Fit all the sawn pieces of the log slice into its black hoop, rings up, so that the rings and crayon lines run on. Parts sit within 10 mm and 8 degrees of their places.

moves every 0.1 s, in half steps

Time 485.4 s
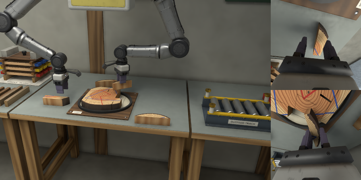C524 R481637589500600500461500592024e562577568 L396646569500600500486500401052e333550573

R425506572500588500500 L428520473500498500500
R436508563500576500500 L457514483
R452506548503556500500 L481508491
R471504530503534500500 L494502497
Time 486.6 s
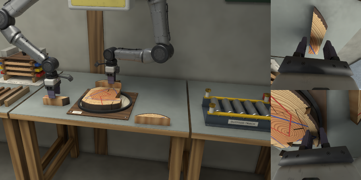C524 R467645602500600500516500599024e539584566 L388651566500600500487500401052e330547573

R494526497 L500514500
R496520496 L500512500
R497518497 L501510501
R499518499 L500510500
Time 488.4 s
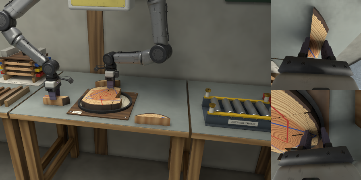C524 R466651602500600500516500599031e537585566 L388654566500600500487500401037e332549573

R507470493500500500522 L500458500
R516468479 L500434500
R530474457 L508430500500496500500
R547484432 L523446502499488501500
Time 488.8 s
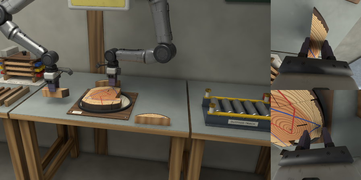C524 R470644597500600500516500599038e542583562 L388642566500600500488500401037e327542574

R564490410500498500500 L551466506500476500500
R575494398 L581480508500464500500
R579498394 L603490511500454500500
R580500392500498500500 L617494516500448500500
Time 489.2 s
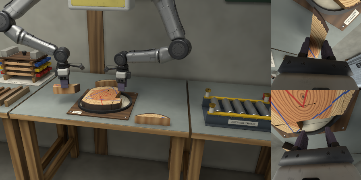C524 R487643573500600500515500599053e559574548 L407636569500600500518500402037e334549567

R579502391 L623496519500444500500e590572444
R579500391 L626498518500442500500e603568445
R578502392500498500500 L624500517500444500500
R578504392e559436470 L624500517500444500500
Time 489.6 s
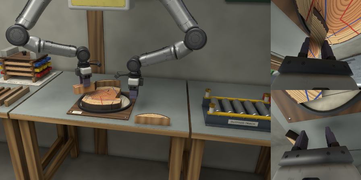C524 R502643552500600500514500599053e574560537 L431636572500600499554499416037e356564554

R579508394 L624500517503444500500
R579514394500498500500 L624500517503442500500
R572518398 L623502516500442500500
R563520412 L624504517499444499500
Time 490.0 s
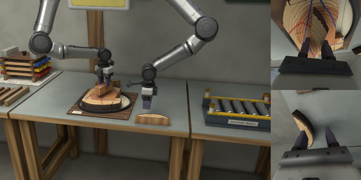C524 R521646526500600500513500599053e583548532 L462637576499600500587500451037e386571544

R547516435 L616504518500448500500e627510487
R530510460500498500500 L600504514501454499500
R513506479 L573504512501466499500
L544502507500478500500
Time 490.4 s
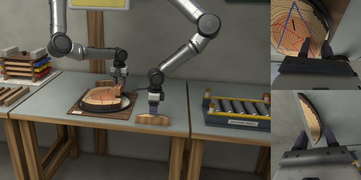C524 R527648519500600500512500599053e584545529 L481638579500600500598500478037e410572542

L523500504500488500500
L507500501
hold
L499500499
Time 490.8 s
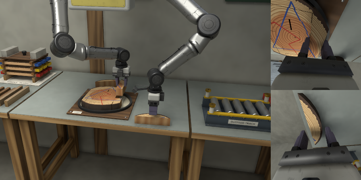C524 R527648518500600500512500599053e584545529 L483638579500600500599500484037e414572542

hold
R501504501 L503502500
R500510500 L506508500
R499514501 L506516500
R499514501 L503520500
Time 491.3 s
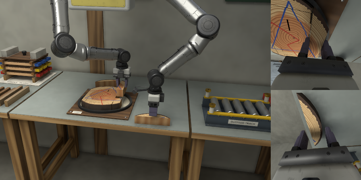C524 R527650519500600500512500599053e584546529 L484640579500600500599500483037e415572543

R499514501 L497524500
R497512500 L494530497
R497510500 L493530496
R500510500 L494522495
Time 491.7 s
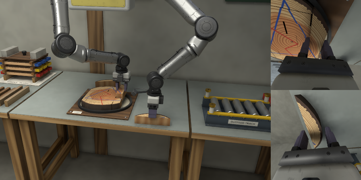C524 R526653519500600500512500599053e582548529 L483646579500600500599500483037e415573544

R501508499 L496518496
R500506500 L499516499
R500506500 L499516499
R500506500 L500512500
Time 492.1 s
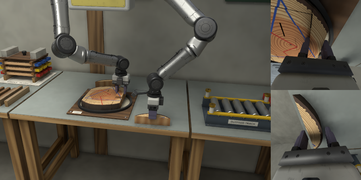C524 R526654519500600500512500599053e581548529 L483650578500600500599500483037e415574545

L500506500
L500502500
hold
hold
R500500500499500499477 L500502500500500500510
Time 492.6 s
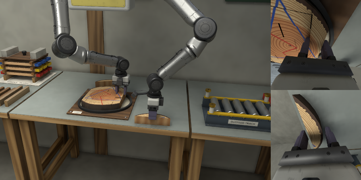C524 R526655519500600500512500599053e581549529 L483651578500600500599500483037e415574546

L500502500499500499506
R500500500500500500500
hold
hold
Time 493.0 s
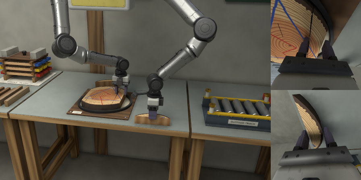C524 R526655519500600500512500599047e581549529 L483651578500600499599500483043e415574546

hold
hold
hold
R500492500 L500494500
R500478500 L500480500
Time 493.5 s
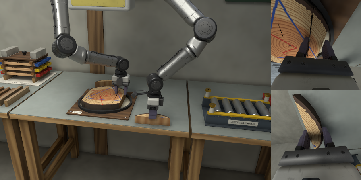C524 R526655519500600500512500599039e581548529 L483651578500600499599500483043e415574545

R500456500 L497468506500506500503
R500434500 L491468519500514500503
R497430506500506500500 L481474542500524500503
R488446516500516500500e519480503 L470482567500538500503e462528552
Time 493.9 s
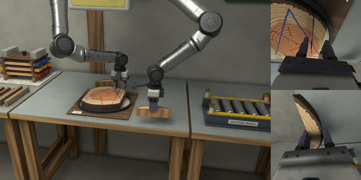C524 R526642519500600500513500599039e587542529 L481644583500600499596500473043e411575546

R474466535500534500500 L460490587500552500503
R458480559500552500500 L452496602501560501503
R446488572500568500500 L451498606500562500503
R441494581500578500500 L451500606500562500500
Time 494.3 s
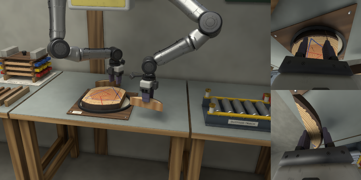C524 R520637528500600499542501591039e585543528 L472643600500600500580500440046e401582565

R437498586500584500500 L451504606500564500500
R435500587500584500500 L451510606500564500500
R437502586500584500500e431548481 L453518598500558500500
R437504588501584499500e421552483 L459522584500552500500
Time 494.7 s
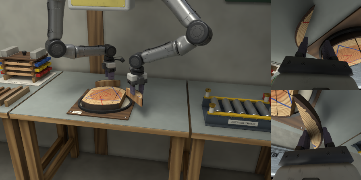C524 R504636549500600499591501541039e572553523 L460645626500600500539500408046e390585588

R442506583501578499500 L470522564500540500500
R449506569501568501500 L481516539500524500500
R463506550501550501500 L492508517500512500500
R478504531500530500500 L497504506
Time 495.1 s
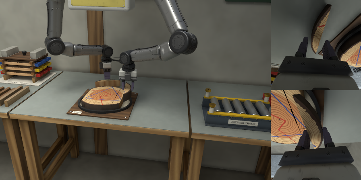C524 R493638565500600500600500491039e555561520 L456648636499600499518499402046e386584598

R490502518500516500500
hold
hold
hold
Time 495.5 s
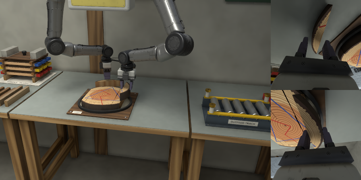C524 R492638567500600500599500484039e552563520 L456648636499600499518500402046e386584598

hold
R499516499 L501508499
R500534497 L501514499
R499538499 L501516499
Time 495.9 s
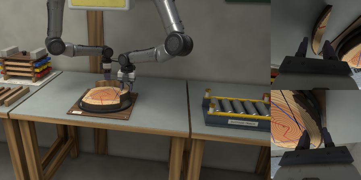C524 R492642567500600500599500484039e551563520 L456650636500600499518500402046e387584598

R494532500 L500516500
R494524500 L500514500501500499500
R496520502 L500512500
R499518501 L501510499
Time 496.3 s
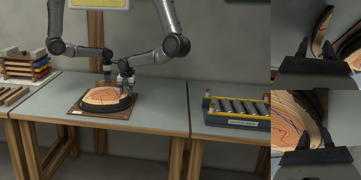C524 R491648567500600500599500484039e549565522 L456653636500600500518500402046e387584598

R499516501 L501508499
R499512499 L500506500
R499508499 L500506500
R500504500 L500502500
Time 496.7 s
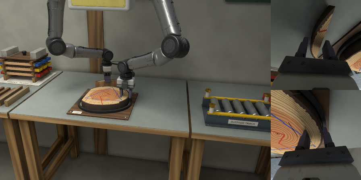C524 R491651567500600500599500484039e548566522 L456655636500600500518500402046e388585598

hold
R500500500
hold
R500500500500500500510 L500500500500500500476
R500500500500500500507
hold
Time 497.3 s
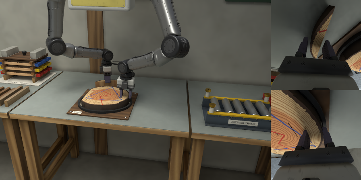C524 R491651567499600500599501484039e548566523 L456655636500600500518500402042e388585598

hold
hold
hold
R500498500 L500498500
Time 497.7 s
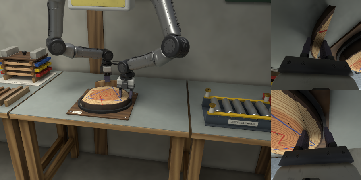C524 R491651567499600500599500484046e548566523 L456655636500600500518500402030e388585598

R500486500e507498501 L500486500
R503466500e512492495 L500468500
R514430499e527476484 L500446500
R529406494e544462478 L499430499499498501500
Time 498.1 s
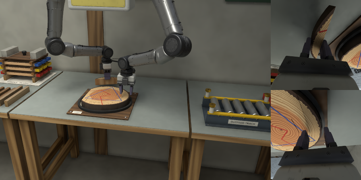C524 R491646567499600500599501484046e551564521 L456650636500600500518500402030e386584597

R555420490e561454482 L494438486499492501500
R577448489e577448491 L487456470500482500500
R596472486e589440502 L474474439500468500500
R603488484e594436512 L463486416500454500500
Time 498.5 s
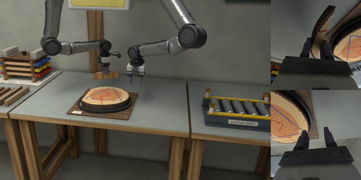C524 R507630564499600500599501484046e568552519 L453637629500600500532500405030e381583590

R607496483e592432520 L455494398500444500500
R607498483e588426525 L451496389500440500500
R607500486e580426531 L448498387500438500500
R604500486e573428536 L448500387500436500500
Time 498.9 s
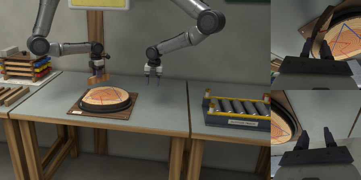C524 R531629561499600500599501484046e587536524 L442636606500600500570500429030e373576564

R593500486e560436535 L448504387500436500500
R577500489e546448533 L450506388499438501500
R551500492 L455506401499444501500
R528500496 L463506419500454500500
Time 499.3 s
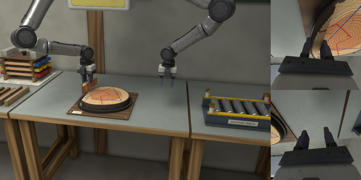C524 R547629558499600500599501484046e598525531 L432637582500600500595500468030e368562539

R513500498 L474506445500470500500
L484504470500482500500
L494502489
hold
